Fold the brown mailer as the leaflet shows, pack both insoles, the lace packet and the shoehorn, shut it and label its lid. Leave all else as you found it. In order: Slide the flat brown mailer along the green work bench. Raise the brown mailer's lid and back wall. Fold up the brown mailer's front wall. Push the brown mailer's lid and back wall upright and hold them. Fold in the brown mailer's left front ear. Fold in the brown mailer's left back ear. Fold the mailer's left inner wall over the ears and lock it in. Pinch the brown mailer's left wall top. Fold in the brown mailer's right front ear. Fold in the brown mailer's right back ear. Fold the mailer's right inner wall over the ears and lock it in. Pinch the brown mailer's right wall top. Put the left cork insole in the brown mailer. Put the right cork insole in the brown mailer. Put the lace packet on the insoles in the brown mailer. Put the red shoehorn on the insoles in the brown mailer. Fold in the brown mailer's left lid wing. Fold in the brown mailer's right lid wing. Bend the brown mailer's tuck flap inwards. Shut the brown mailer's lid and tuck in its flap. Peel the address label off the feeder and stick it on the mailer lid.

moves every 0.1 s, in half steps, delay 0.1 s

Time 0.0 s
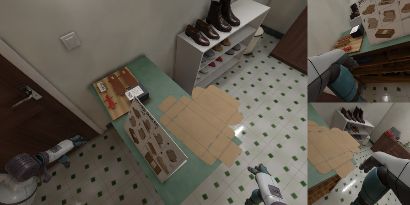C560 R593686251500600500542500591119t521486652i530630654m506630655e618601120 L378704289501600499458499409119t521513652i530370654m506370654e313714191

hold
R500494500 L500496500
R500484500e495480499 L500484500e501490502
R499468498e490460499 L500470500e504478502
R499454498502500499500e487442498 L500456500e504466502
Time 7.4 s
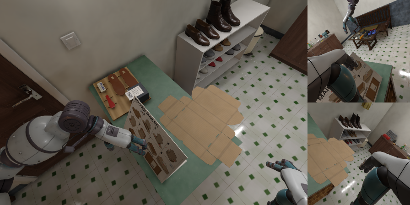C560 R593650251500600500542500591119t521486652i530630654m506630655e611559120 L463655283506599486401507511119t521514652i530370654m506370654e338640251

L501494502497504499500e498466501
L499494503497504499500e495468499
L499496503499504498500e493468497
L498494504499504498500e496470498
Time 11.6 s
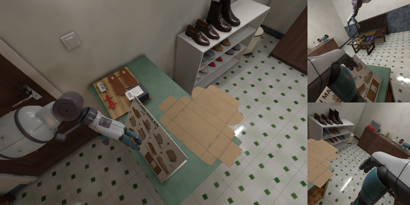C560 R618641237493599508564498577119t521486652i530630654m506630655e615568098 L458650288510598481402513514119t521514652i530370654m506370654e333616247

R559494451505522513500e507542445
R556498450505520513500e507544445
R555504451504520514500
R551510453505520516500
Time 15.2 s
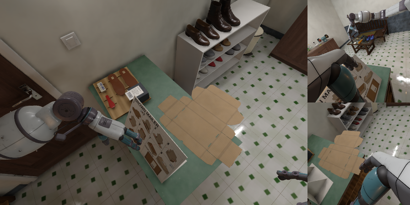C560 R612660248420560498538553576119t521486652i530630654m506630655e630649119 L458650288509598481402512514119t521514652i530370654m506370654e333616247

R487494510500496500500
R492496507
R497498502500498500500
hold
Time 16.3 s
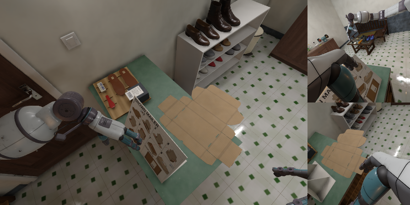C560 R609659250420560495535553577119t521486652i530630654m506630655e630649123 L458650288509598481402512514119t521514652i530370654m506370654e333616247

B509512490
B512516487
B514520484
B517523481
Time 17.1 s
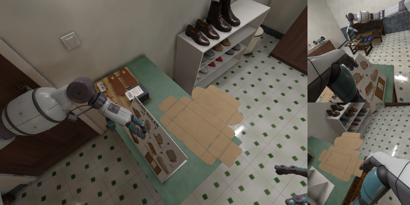C560 R611658252420560502542553574119t521486652i530630654m506630655e621649125 L463650303508598480403512522119t521514652i530370654m506370654e336616273

B528536470
B530538468
B531540467
B531541467
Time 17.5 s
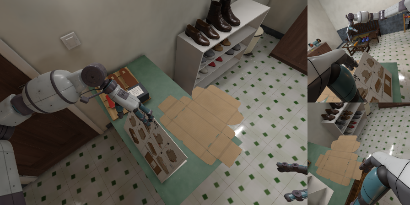C560 R613658255420560508548553570119t521486652i530630654m506630655e613649128 L470650318506598479405512530119t521514652i530370654m506370654e341616298

B531541466
B531541466
B532540466
B531540467
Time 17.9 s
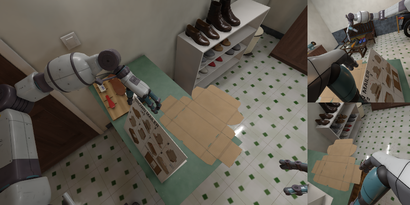C560 R616658259422560516554553565119t521486652i530630654m506630655e603649131 L479650335504598479409512539119t521514652i530370654m506370654e348616327

B530539468
B529537469
B528535471
B526533472
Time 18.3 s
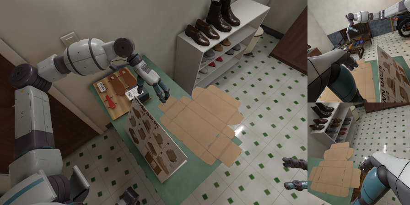C560 R619659262423560523560553560119t521486652i530630654m506630655e595649136 L490650349502598478413512547119t521514652i530370654m506370654e359616354

B523531474
B521528477
B519525480
B516522482
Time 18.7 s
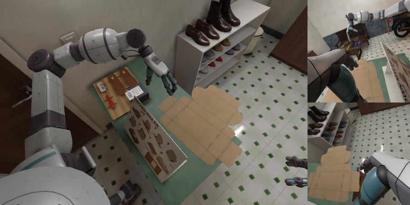C560 R621659263425560528564554555119t521486652i530630654m506630655e588649139 L499650361501598478416512553119t521514652i530370654m506370654e369616374

B513518485
B511514488
B508510492
B505507495
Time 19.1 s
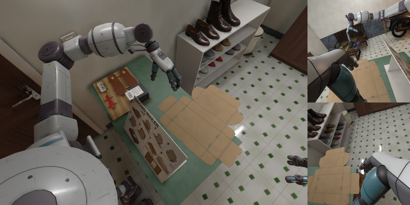C560 R623659265426560532566554553119t521486652i530630654m506630655e584649142 L505650367500598478419512557119t521514652i530370654m506370654e375616386

hold
hold
hold
hold
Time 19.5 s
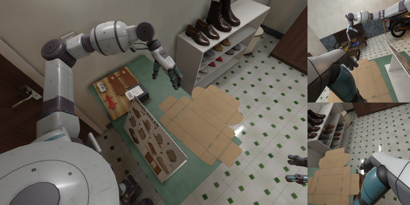C560 R623659265427560532567554552119t521486652i530630654m506630655e583649143 L506650368499598478419512558119t521514652i530370654m506370654e377616389

hold
hold
hold
hold
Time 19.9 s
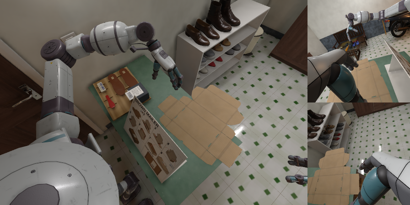C560 R623659265427560532567553552119t521486652i530630654m506630655e583649143 L506650368500598478419512558119t521514652i530370654m506370654e377616389

R500500500
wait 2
R500500500 Lt500502500i500497499m500499500
Lt500511496i500489495m500492496
Lt500520489i500480488m500487491
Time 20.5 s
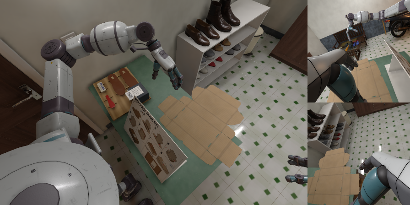C560 R623659265427560532567553552119t521486652i530630654m506630655e583649143 L506650368500598478419512558119t521515651i530369653m506369654e377616389

Lt500525483i500476482m500477483
Lt501520483i500480481m500477482
Lt502511489m500485488
Lt498504494m500493493
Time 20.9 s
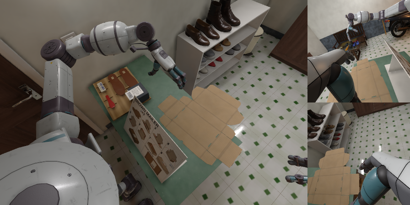C560 R623659265427560532567553552119t521486652i530630654m506630655e583649143 L506650368500598478419512558119t522542633i530343634m506343635e376616389

Lt499501498
Lm500499499
Rt500498500i500503499m500501500
Rt500489495i500514493m500508496
Rt500480489i500522486m500518489
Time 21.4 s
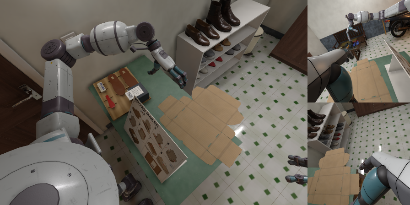C560 R623659265427560532567553552119t521486652i530630653m506630655e583649143 L506650368500598478419512558119t521544630i530340630m506339631e376616389

Rt503475483i500525480m500524481
Rt501480484i500517485
Rt501489489i500509490m500509491
Rt497496495i500503495m500506494
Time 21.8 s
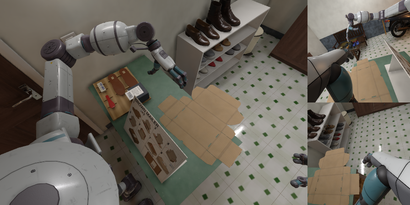C560 R623659265427560532567553552119t523460635i530656635m506654637e583649143 L506650368500598478419512558119t521544630i530340630m506339632e376616389

Rt498499498
Rt499501500i500499501m500500501 Lt500499501i500501501m500501501
R498512504499506505500t500505503i500495506m500495506 L500514496t500495503i500504504m500505504
R494526506496512516500t500507508i500492509m500491509 L499534491499502498500t500494505i500506506m500506506
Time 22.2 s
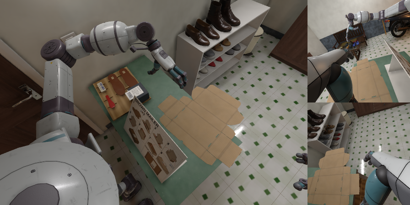C560 R623659265427560532567553552119t521456630i530659631m506659632e583649143 L506650368500598478419512558119t521544630i530340631m506340632e376616389

R492538510494516522500t500510509i500489509m500490509 L499550487497504499500t500492508i500508507m500508507
R493540511494518525500t500511509i500489509m500489509 L499554487t500491509
R491542512494518525500t500511507i500489508m500489508 L499552487496502498500t500489508i500507505m500506505
R490540511494518525500i500489508m500489508 L499552487t500491506i500508507m500508507
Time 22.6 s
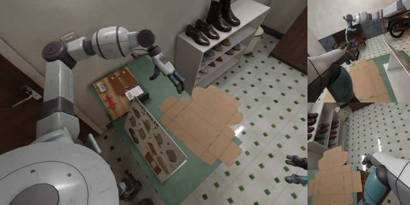C560 R622664267423551538564564544119t521467640i530647642m506647644e583652143 L506658366499597477420513559119t521535639i530349638m506348639e376619389

R491540512496518524500t500505503i500489507m500489507 L498552485498502497500t500494504i500510508m500510508e493508500
R495540515496520524500i500489506m500489505 L498552485499504498500t500496502i500511508m500511508
R497544518494518522500t500503502i500489505m500489503 L499550487497504499500t500498501i500511507m500511507
R500544523494518522500t500505503i500489503m500489501 L499554487497502499500t500497501i500511506m500511506
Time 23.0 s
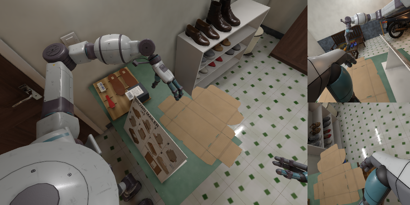C560 R620672270421539546557575533119t521476646i530634652m506633653e582655143 L506669363501597476422516560119t521525646i530360647m506359648e375621389

R505544532494516522500t500508505i500489502m500490501 L499554487496502498500t500495503i500511505m500511504
R509546534494516522500t500510505i500491500m500490500 L497554488t500492505i500511504m500511502
R512548539493516520500t500511504i500491500m500490500e509518534 L498552485496504498500t500492505i500509502m500511501
R517550544495516519500t500511503i500491500m500489500 L498552485t500491504i500508500m500510500
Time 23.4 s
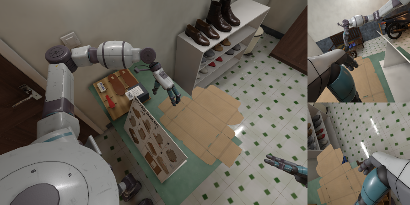C560 R621681276421529554547585524115t521484651i530619655m506619655e583660147 L505679360501596474423518561119t521519649i530374654m506373655e375625389

R521548550495516519500t500510501i500490500m500489500 L499552487499502498500t500490503i500508500m500510500
R524552556495516519500t500509500i500490500m500489500 L500552488499502498500t500489502i500509500m500510500
R527552561494516517500t500509500i500490500m500489500 L500550488t500489501i500510500m500511500e505510501
R528554562494514517500t500510500i500490500m500489500 L499548491497502499500t500491500i500510500m500511500e508508502
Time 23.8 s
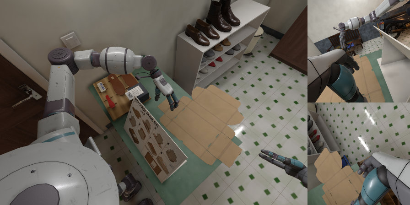C560 R625690286424520561537591516088t521498653i530606655m506605654e584665157 L505690357502596472424519562101t521508653i530385655m506387655e376628389

R529552564496514516500t500511500i500490500m500489500 L499546494i500509500m500505500e505510501
R531554563496516516500t500510500i500489500m500490500 L497546495499502498500t500496499i500504500m500503500e505512501
R531552563496516516500t500510500i500494500m500495500 L500544496t500494500i500503500
R528552562494516517500t500510500i500494500m500496500 L501540497t500491500
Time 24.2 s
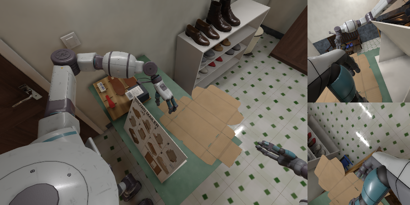C560 R631701299428513568527596510062t521510653i530593655m506591655e586670171 L505700355502596471425520563081t521498654i530397655m506396655e377630390

R529550564494516517500t500511500 L500540500t500491500
R529552564494516517500t500511500 L500540500t500498500i500503500m500502500
R529552564496514516500t500501500i500498500m500499500 L500540500t500502500i500500499m500501500
R529552564496514516500t501507498i500494498m500497499 L500542500t500500499i500499500
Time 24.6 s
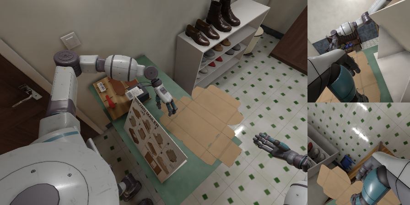C560 R637711312434506575515599505044t521523654i530587655m506587655e586674188 L505708355502596471425521563070t521489654i529399655m506397655e379632390

R529552564496516516500t500502500i500500499m500499500 L499540503t500498500i500501500m500501500
R531550563494516517500i500501500 L498540501t501488500i500507500m500504499e508504502
R521538546496512512500t500507500i500497500m500498500 L500528500t500498500i500499500m500499500e508502502
R510516524t500501500i500502501m500501500 L500514500m500498500
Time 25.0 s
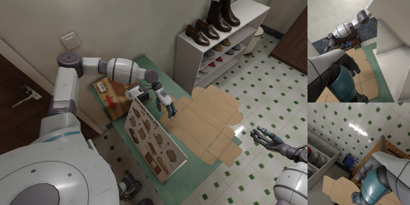C560 R643721324441500580502600501039t522527653i530586654m506586654e584675209 L505716355502596471425521563065t522486654i529401655m506399655e380635390

Rt500501500i500502500
R501496497500502500500
hold
hold
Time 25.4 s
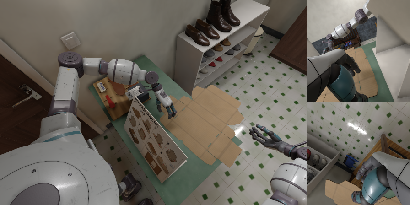C560 R644723327443500582500600500037t522529653i530586654m506587654e584675215 L505718355502596471425521563069t522487653i530398655m506398655e381635390

hold
R488518519 L500518500
R475532536 L498532501
R464544549e485514533 L497540502
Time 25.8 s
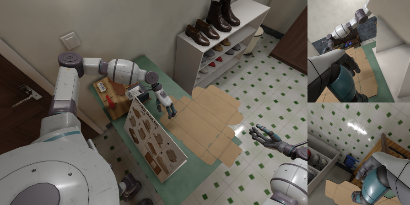C560 R644724328443500582500600500037t522529653i530587654m506587654e583675215 L505719355502596471425521563069t522487653i530398655m506398655e381635391

R466538548 L499534505
R466530544 L499526503
R469522537t500501500m500499500 L499520498
R469510535t500503500
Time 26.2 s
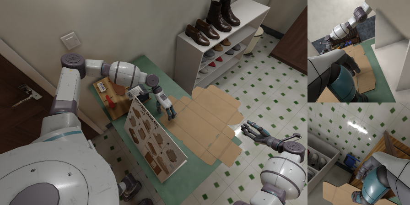C560 R637732338443500582500600500037t522529653i530587654m506587654e580678221 L505726356502596471425521563069t522487653i530398655m506398655e382638391

R467502534498500501500t500506499i500497500m500498500
R467502531t500501500i500498500m500499500 L500508500t500499500
R469502530t500503500m500499500
R470504532t500498500
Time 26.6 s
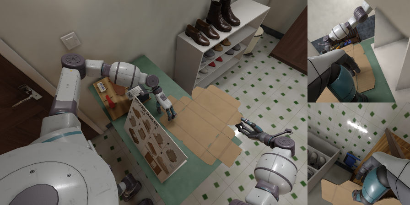C560 R630733345443500582499600500031t522533653i530585654m506585654e579681222 L505726356502596472425520563069t521487653i530398655m506398655e383638391

R468502533t500501500i500499500m500499500
R468500533498500501500t500505499i500497500m500498500
R471500529t500499500i500501500m499500500e499500505
R482502520t500498500i500500501m500499500
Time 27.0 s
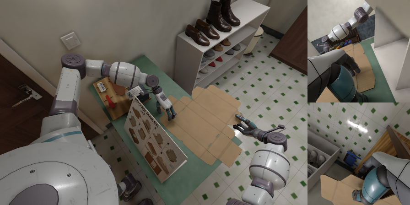C560 R624733351443500582499600499029t522534653i529583654m506584654e577683223 L505726356502596472425520563069t522487653i530398655m506398655e383638391

R493502509m500500501
Ri500499500m501500500
hold
Lt499499500
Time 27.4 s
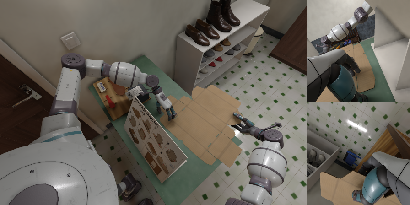C560 R622733353443500582499600499031t521532653i529583655m506584655e577683224 L505726356502596472425520564069t522487653i530398655m506398655e383638391

Rt500502500i500495500m499496500
Rt500504500m499495500
Ri500495500m500495500 L501506497
Rt500503500i500495500m500495500
Rt500503500i500495500m500495500 L502506499
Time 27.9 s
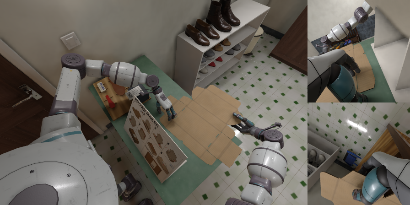C560 R621733353443500582499600499023t522536653i529578655m506579654e577683224 L505726356502596472425520563069t521487653i530398655m506398655e383638391

Rt500503500i500494500m500495500
Rt500503500i500494500m500495500
Rt500503500i500494500m500495500
Rt500503501i500494500m500495500
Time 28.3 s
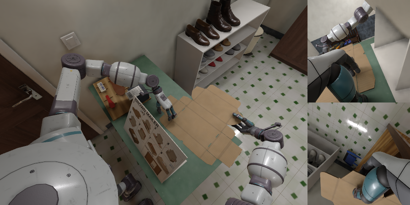C560 R621733353443500582499600499013t522539653i529571655m506573655e577683224 L505726356502596472425520563069t521487653i530398655m506398655e383638391

Rt499504501i500495500m500495500
Rt499505500m500495500 Lt499498501
Rt500507500
Rt500507500 L502506496
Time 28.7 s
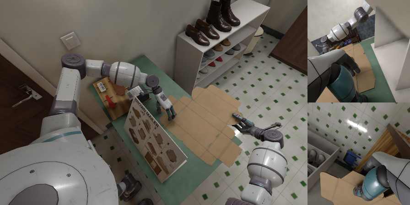C560 R622733353443500582499600499003t521543654i529566655m506567655e577683224 L505726356502596472425520563069t522487653i530398655m506398655e383638391

Rt500504499i500495499m500498499 L505506492t499498500
Rt501509496i500491496m500496497 L510506489
Rt502515494i500487495m501493497 L513504487
Rt502517494m501494497 L512504488
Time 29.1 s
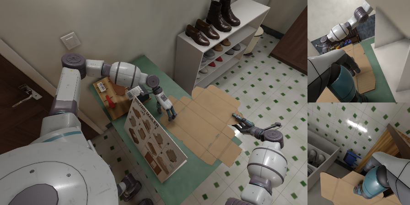C560 R621733353443500582499600499000t521545654i530564655m505566655e577683224 L505726355501596472425519563070t521488654i530398655m506398655e383638391

Lt499497500
R500500500i499488495 Lt499497499
hold
Lt500498499
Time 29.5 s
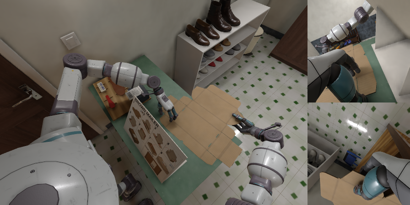C560 R622733353443500582499600499000t522546653i531563655m506565654e577683224 L507726354502596472425520563068t521486654i530398655m506398655e385638391

R502500496 L503502501
R510500482500502500500 L514502508497508499500
R521498464500506500500 L529502518498514501500
R528500453500508500500 L539502523500518500500t500501501e557504510
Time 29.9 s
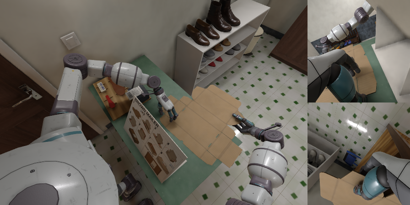C560 R622733352443501582499600499000t522546653i531563655m506565654e577683222 L508726354502596471426521565066t521484653i530398655m506398655e386639391

R529500450501506502500 L542502524500518500500e566502509
R526500450503506501500 L540502525500518500500t499502501
R525498452502506499500 L540502525500518500500t498502500
R522500452500506500500 L539502523500518500500
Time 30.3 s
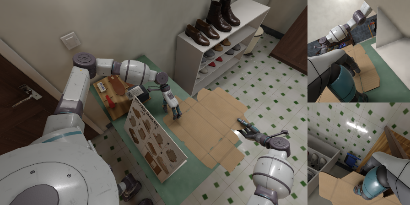C560 R628733343448500585499600499000t522546653i531563655m506565654e579684212 L515726359498596471435521573067t523485654i530398655m506398655e398640393

R522498452500506500500 L541502522500520500500t497503500
R521500450500506500500 L541504522500520500500t497502500
R519502449500506500500e506500448 L542504519500518500500e569506498
R517502450501504502500e504498449 L541504518500518500500t496502500e568504497
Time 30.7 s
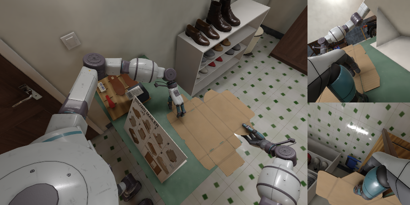C560 R632733333452500588499600499000t522546653i531563655m506565654e580685202 L523726363494596471445521581068t523486654i530398655m506398655e411642394

R517500450501504502500e502500450 L542504519500518500500e572506492
R515500451500506500500e500502449 L545504520502520499500e572510492
R513500452502506499500e498502450 L546504519502520499500t495501499e574510488
R511502452500504500500 L544504515500520500500e575510485
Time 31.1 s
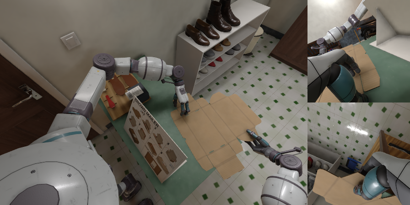C560 R636732323456500590499600499000t522545653i531563654m506565654e581685192 L531726367491596472455521587069t523487654i530398655m506398655e424643393

R511502452500504500500 L544502515500518500500e572508485
R509500460500504500500 L537494515500516500500e562502486
R507502465500504500500 L525484511500514500500e545496489
R505496481 L509468495504508500500e512480500
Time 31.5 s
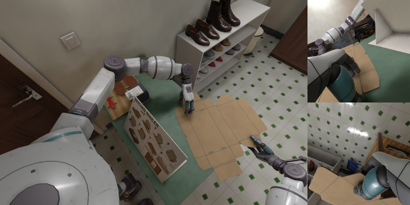C560 R638733314460500592499600499000t522545653i531563654m506565654e581685182 L539726370487596474466521592069t519487653i530398655m506398655e438645390

Rt502518494i498490496 L498462473509500499500t501500500e479470508
L494476439517494497500t503499501e463466513
L498498408523490496500e467466511
L502514387527488498500e481466507
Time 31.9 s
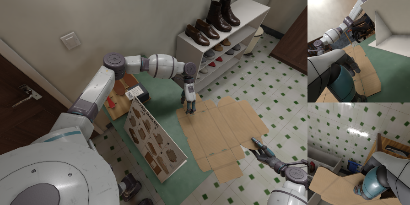C560 R639733311461500592499600499000t521546653i529563655m506565654e580685180 L540720365488597480468515593069t520487653i530398655m506398655e437640391

L503516389526488496500e493468504
L502510426517492497500
L500502469
R498500501500500500500
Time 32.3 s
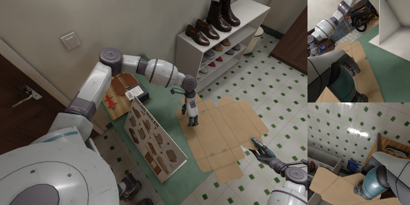C560 R639733311461500592499600500000t521546653i529563655m506565654e580685180 L540723346490599496461500592068t521486654i530398655m506397655e435633392

hold
hold
hold
hold
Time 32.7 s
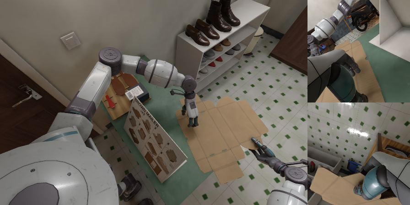C560 R639733312461500592499600500000t521546653i529563655m506565654e580685180 L540723346490599496461500592068t521486654i530398655m506397655e435633392

R502500499
hold
hold
hold
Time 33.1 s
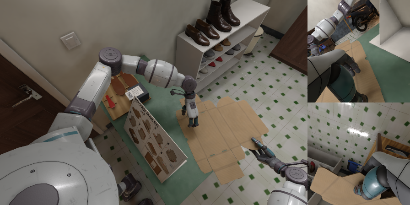C560 R639733311461500592499600500000t521546653i529563655m506565654e580685180 L540723346490599496461500592068t521486654i530398655m506397655e435634392

L477498493491500501500
L454498486482500501500
L439498483477500500500e438524509
L439496483475502501500e446518507
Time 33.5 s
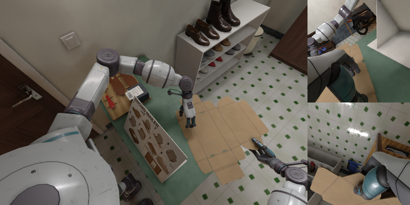C560 R639733311461500592499600500000t521546653i529563655m506565654e580685180 L535722344490599488461507592068t521486654i530398655m506397655e430636393

L446498483478502502500
L456504485480500502500
L472512491488500503500
L486520497
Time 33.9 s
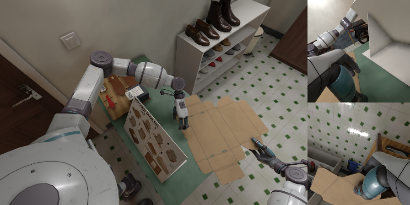C560 R639733311461500592499600500000t521546653i529563655m506565654e580685180 L524722340489596475461520590068t521486654i530398655m506397655e420639394

L497522499
L499524498
hold
hold
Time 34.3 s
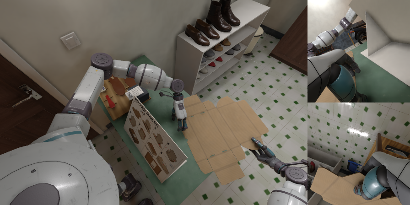C560 R639733311461500592499600500000t521546653i529563655m506565654e580685180 L524726340489596474461520590068t521486654i530398655m506397655e419642393

L499506498
hold
R500500500
L505506504497502499500t500501500
L514506512497504499500t500501499
